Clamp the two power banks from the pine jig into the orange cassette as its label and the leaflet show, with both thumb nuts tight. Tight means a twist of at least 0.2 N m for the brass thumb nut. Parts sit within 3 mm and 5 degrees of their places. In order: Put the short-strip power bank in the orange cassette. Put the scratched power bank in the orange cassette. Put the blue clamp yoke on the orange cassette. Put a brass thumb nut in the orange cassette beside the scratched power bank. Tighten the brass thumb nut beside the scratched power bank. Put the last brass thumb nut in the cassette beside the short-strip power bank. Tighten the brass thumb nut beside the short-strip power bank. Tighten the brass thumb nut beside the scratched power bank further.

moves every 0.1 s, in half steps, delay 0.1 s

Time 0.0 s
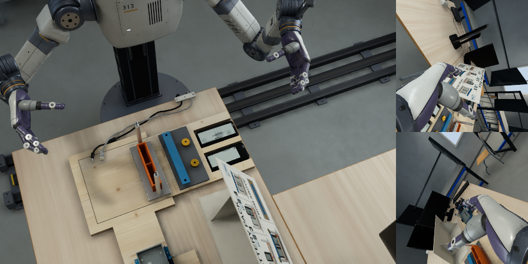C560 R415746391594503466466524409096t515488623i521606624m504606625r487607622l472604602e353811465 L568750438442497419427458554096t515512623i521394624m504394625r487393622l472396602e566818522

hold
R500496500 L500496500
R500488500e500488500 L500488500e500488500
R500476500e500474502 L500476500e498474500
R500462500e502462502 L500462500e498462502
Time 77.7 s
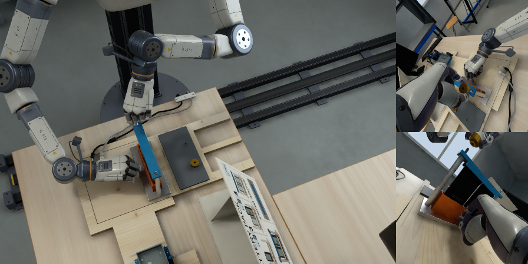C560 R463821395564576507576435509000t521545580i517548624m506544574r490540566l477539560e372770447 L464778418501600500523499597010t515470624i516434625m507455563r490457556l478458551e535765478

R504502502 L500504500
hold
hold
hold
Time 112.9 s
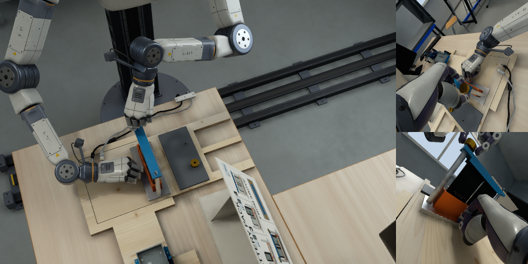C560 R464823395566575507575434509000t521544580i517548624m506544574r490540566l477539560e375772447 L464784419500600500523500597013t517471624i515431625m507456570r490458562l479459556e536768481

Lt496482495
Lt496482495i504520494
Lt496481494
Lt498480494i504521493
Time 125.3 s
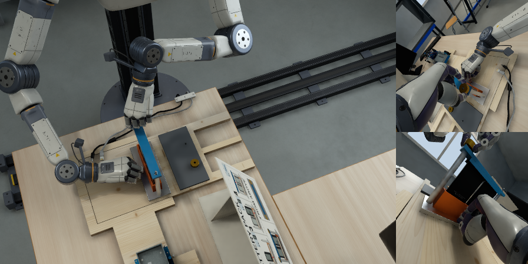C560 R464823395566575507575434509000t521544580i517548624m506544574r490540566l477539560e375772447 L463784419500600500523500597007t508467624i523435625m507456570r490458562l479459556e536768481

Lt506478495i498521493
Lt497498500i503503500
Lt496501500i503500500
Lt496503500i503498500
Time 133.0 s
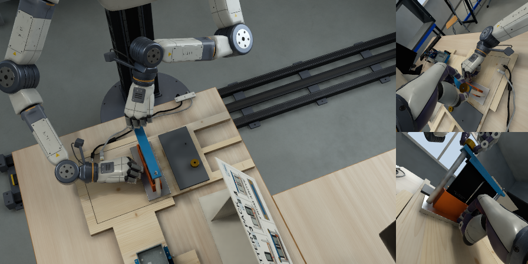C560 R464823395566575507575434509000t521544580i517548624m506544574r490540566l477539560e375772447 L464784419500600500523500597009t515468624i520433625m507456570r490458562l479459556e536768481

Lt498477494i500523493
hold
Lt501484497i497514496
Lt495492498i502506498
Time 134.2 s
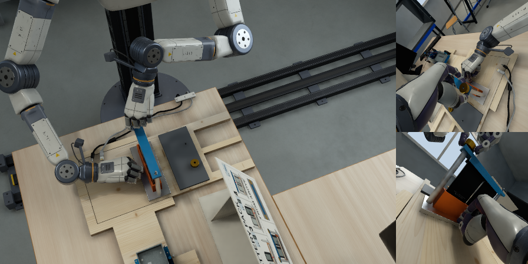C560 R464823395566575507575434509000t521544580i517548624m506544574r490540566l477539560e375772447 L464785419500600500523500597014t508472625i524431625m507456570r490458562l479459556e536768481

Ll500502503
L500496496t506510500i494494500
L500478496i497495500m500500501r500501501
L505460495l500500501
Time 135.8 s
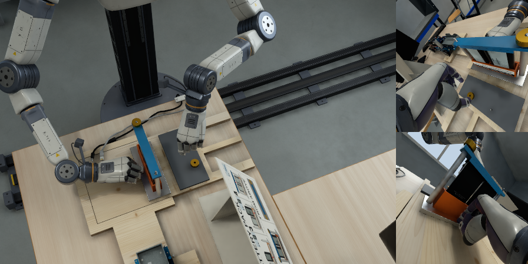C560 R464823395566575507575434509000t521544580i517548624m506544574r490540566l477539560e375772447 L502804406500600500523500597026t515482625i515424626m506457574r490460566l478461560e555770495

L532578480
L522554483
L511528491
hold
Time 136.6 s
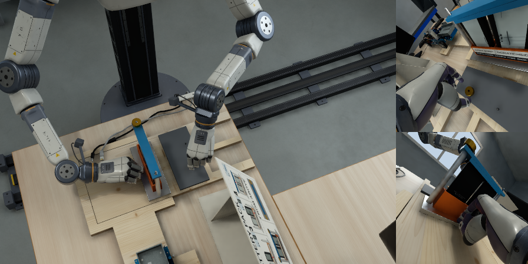C560 R464823395566575507575434509000t521544580i517548624m506544574r490540566l477539560e375772447 L507815403500600500523500597026t515482625i515424626m506457574r490460566l478461560e554772498

L500526496500500502500t501497500i500503500
L500536496t501494500i500506500
L500538496i500506500
L500530498t500495500i500506500
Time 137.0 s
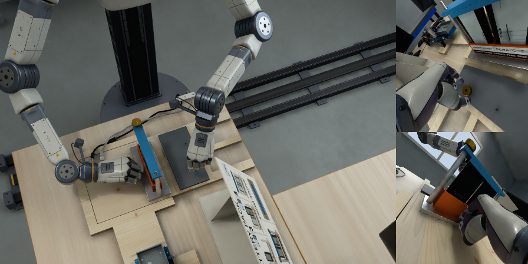C560 R464823395566575507575434509000t521544580i517548624m506544574r490540566l477539560e375772447 L507820403499600500523500597021t515478625i515428626m506457574r490460566l478461560e554773498

L500516498t500496500i500506500
Lt500496500i500506500
Lt500495500i500507500
Lt499500500
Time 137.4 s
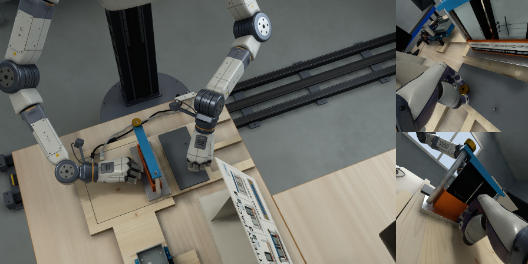C560 R464823395566575507575434509000t521544580i517548624m506544574r490540566l477539560e375772447 L507823403499600500523500597014t516474625i515434626m506457574r490460566l478461560e553774499

Lt500494498i501508497m500500499l501500499
Lt501486496i502514495m500500497r500500497l501500497
Lt502477493i503519492
Lm500500497r500500497l501500497
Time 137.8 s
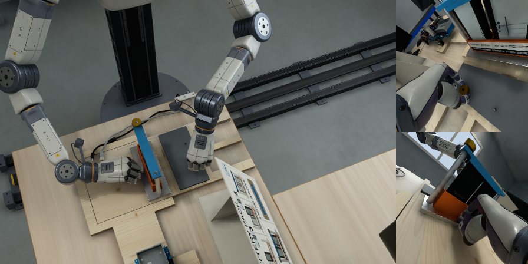C560 R464823395566575507575434509000t521544580i517548624m506544574r490540566l477539560e375772447 L507823403499600500523500597012t515474624i516437625m506456572r490460564l479461558e553774499

Lm500500497r500500497l501500497
Lm500500497r500500497
Lm500500497r500500497l500500498
Lm500500497r500500497l500500498
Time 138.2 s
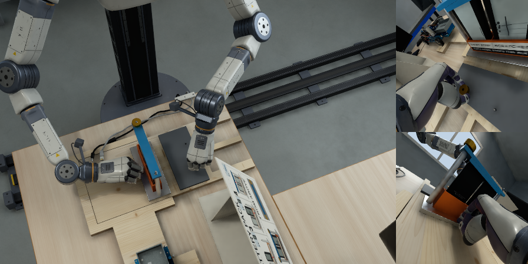C560 R464823395566575507575434509000t521544580i517548624m506544574r490540566l477539560e375772447 L507823403499600500523500597011t515473624i515437625m506456569r490460561l479461555e553774499

hold
Lm500500497r500499498l500499498
L499504494
Lm500500497r499499499
L499504494
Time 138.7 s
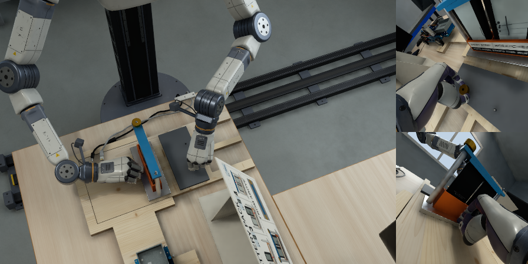C560 R464823395566575507575434509000t521544580i517548624m506544574r490540566l477539560e375772447 L507823403499600500523500597011t515473624i515437625m506456565r491459558l479460552e553774499

Lm500499498r499499499l500499499
hold
hold
L502488496r500498499l500499499
L502472496
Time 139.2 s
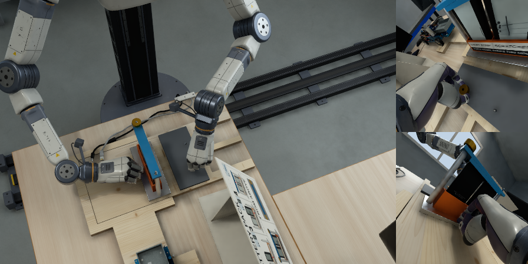C560 R464823395566575507575434509000t521544580i517548624m506544574r490540566l477539560e375772447 L507823403499600500523500597012t515473624i515437625m506455563r490458557l478459551e552774499

L499460494
L497454494
L491436489
L488418483e508470467
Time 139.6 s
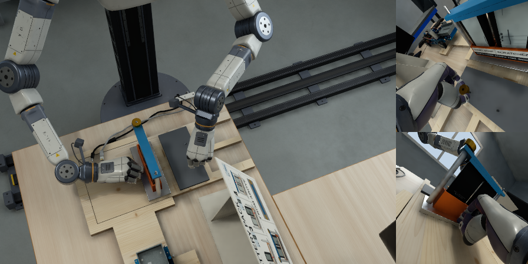C560 R464823395566575507575434509000t521544580i517548624m506544574r490540566l477539560e375772447 L506815402499600500523500597012t515473624i515437625m506455563r490457556l478458550e554772497

L484404482502500500500
L483398480
L481396478
L479400474
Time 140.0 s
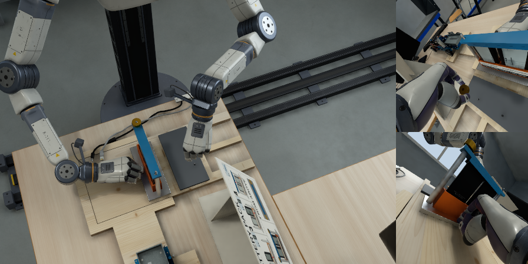C560 R464823395566575507575434509000t521544580i517548624m506544574r490540566l477539560e375772447 L504797400499600500523500597012t515473624i515437625m506455563r490457556l478458550e555766490

L465410464
L452426451
L434454438
L425480429
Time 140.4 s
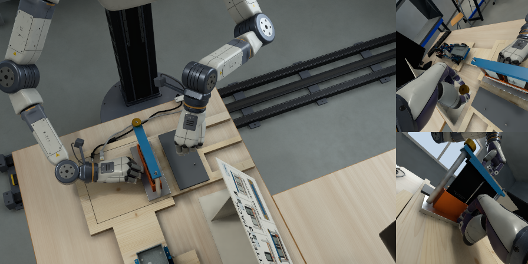C560 R464823395565575507575434509000t521544580i517548624m506544574r490540566l477539560e375772447 L497778394499600500523500597012t515473624i515437625m506455563r490457556l478458550e550758479

L423500427
L429508430e432460454
L452520451e464462468
L476526471e492472485
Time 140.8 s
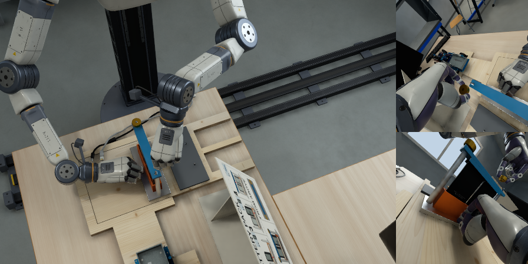C560 R464823395566575507575434509000t521544580i517548624m506544574r490540566l477539560e375772447 L482776381500600501523499597012t515473624i515437625m506455563r490457556l478458550e535750468

L494524487e503488496
Le504498502
hold
hold
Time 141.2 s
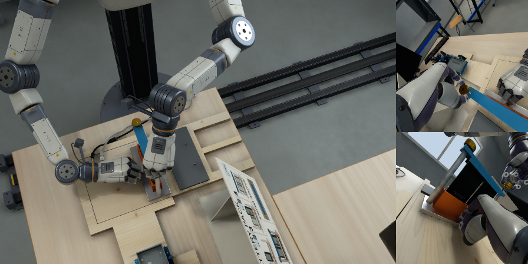C560 R464823395566575507575434509000t521544580i517547624m506544574r490540566l477539560e375772447 L479779377500600500523500597012t515473624i515437625m506455563r490457556l478458550e533746466

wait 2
L500504498
L500508498e508494499
L500512498e510490499
L502512496e510490499
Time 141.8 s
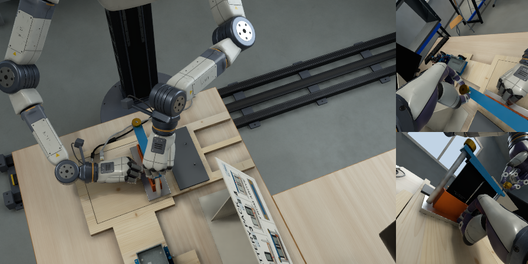C560 R464823395566575507575434509000t521544580i517548624m506544574r490540566l477539560e375772447 L479780378500600500523500597012t515473624i515437625m506455563r490457556l478458550e534746466

L500514496e504496500
L500514496
L500514496
L502514496
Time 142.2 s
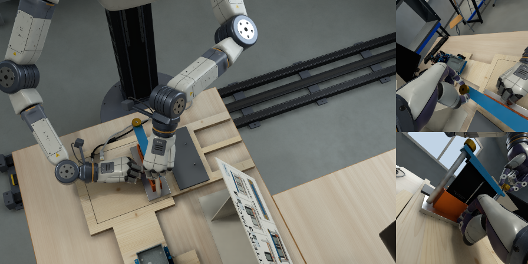C560 R464823395566575507575434509000t521544580i517548624m506544574r490540566l477539560e375772447 L479782378500600500523500597012t515473624i515437625m506455563r490457556l478458550e535745466

L500514496
L500514496
hold
hold
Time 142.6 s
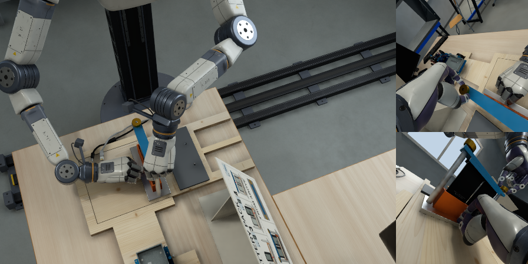C560 R464823395566575507575434509000t521544580i517548624m506544574r490540566l477539560e375772447 L479784378500600500523500597012t515473624i515437625m506455563r490457556l478458550e535746466

Lt501484496i502516495m500500501
Lt500499499i500501499m500500502r500500501l500500501
Lt500505500i500495500m500500503r500501502l500501502
Lr500501503
Lm500500502l501501502
Lm500500502r500500502
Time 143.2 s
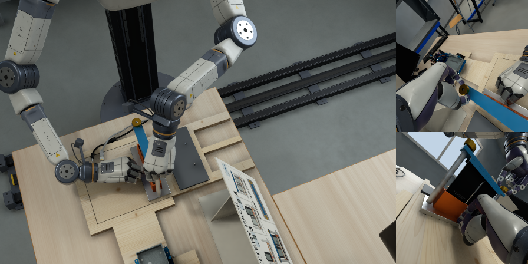C560 R464823395566575507575434509000t521544580i517548624m506544574r490540566l477539560e375772447 L479784378500600500523500597017t515476624i515434625m506455565r490458558l478459552e535746466

Ll501500502
Lt500496499i500504499m500500502r500500502
Lt501487498i501512498
Lt501480496i502520495
Lt497480495i503520494
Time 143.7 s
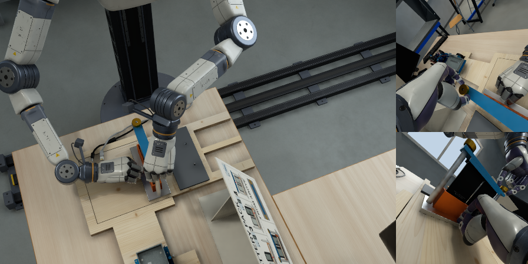C560 R464823395566575507575434509000t521544580i517548624m506544574r490540566l477539560e375772447 L479784378500600500523500597014t515474624i515436624m506456568r490458561l479459555e535746466

Lm500500501
Lt498480495i504520493
Lt499479495l500500501
Lt499478495i504520493r500500501
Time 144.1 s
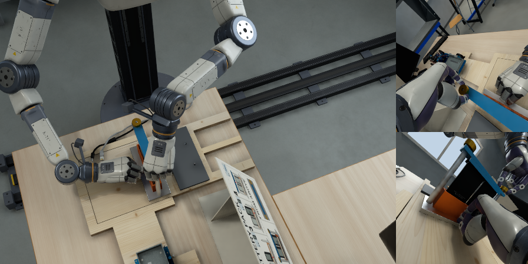C560 R464823395566575507575434509000t521544580i517548624m506544574r490540566l477539560e375772447 L479784378500600500523500597011t512473624i516438625m506456568r490458561l479459555e535746466

Lt500477495
Lt501476495i502520493
Li500520493
Lt505476495i499520493
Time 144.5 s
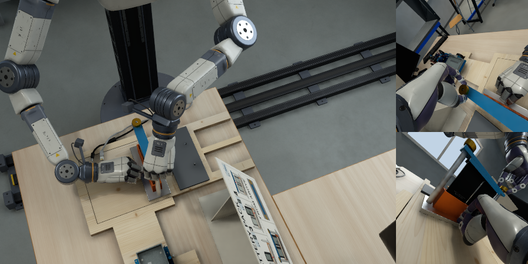C560 R464823395566575507575434509000t521544580i517548624m506544574r490540566l477539560e375772447 L479784378500600500523500597009t506471625i522439625m506456569r490458562l478459556e535746466

Lt497496500i504503500
Lt496498500i505501500
Lt496501500i505498500m500500501
L501506494500500500500t498502499i502497499
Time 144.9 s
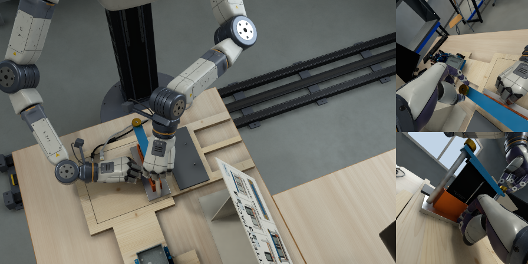C560 R464823395566575507575434509000t521544580i517548624m506544574r490540566l477539560e375772447 L479784378500600500523500597005t501469625i529442626m506456569r490458562l478459556e535746466

Lt504505499i496494499
Lt511507500i489492500
Lt515507500i486493500
Lt512503500i489498500
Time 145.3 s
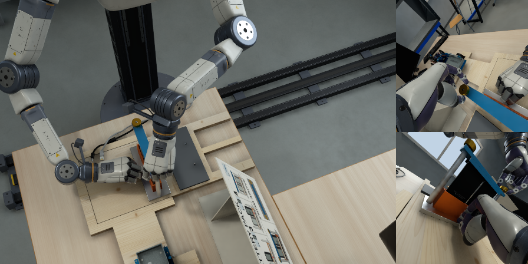C560 R464823395566575507575434509000t521544580i517548624m506544574r490540566l477539560e375772447 L479784377500600500523500597012t504473624i526436625m506456570r490458562l478459556e535746466

Lt507493498i495507498
Lt503483496i500517496
Lt502479495i502520495
Lt497480495i503519494
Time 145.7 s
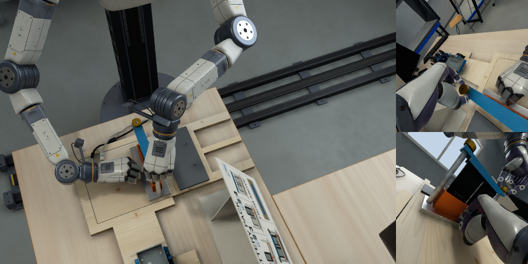C560 R464823395566575507575434509000t521544580i517548624m506544574r490540566l477539560e375772447 L479784378500600500523500597013t515474624i516437624m507456570r490458562l478459556e535746466

Li504519493
Lt498479495i504520493
hold
Lt501477495i503520493
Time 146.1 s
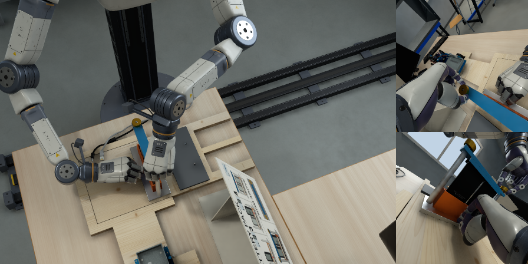C560 R464823395566575507575434509000t521544580i517548624m506544574r490540566l477539560e375772447 L479784378500600500523500597011t510473624i518438625m506455570r490458562l478459556e535746466

hold
Lt502476495i501520493
Lt505477495i497520492
hold
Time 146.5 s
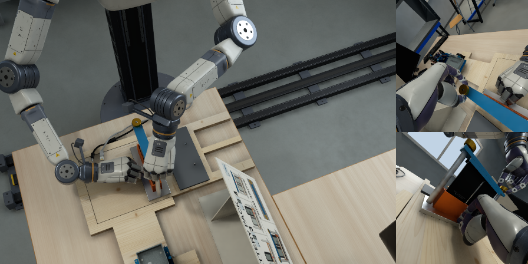C560 R464823395566575507575434509000t521544580i517548624m506544574r490540566l477539560e375772447 L479784378500600500523500597007t505470624i525441625m506455570r490458562l478459556e535746466

Lt498498500i504501500
Lt496501500i505498500
Li504497500
Lt501504500i499495500
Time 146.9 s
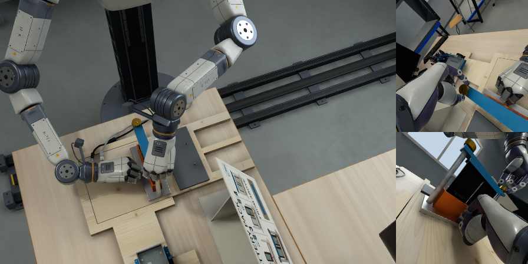C560 R464823395566575507575434509000t521544580i517548624m506544574r490540566l477539560e375772447 L479784378500600500523500597005t500469624i530442625m506455570r490458562l478459556e535746466

Lt508507500i492493500
Lt514508500i487493500
Lt514506500i488495500
Lt509497499i493503499
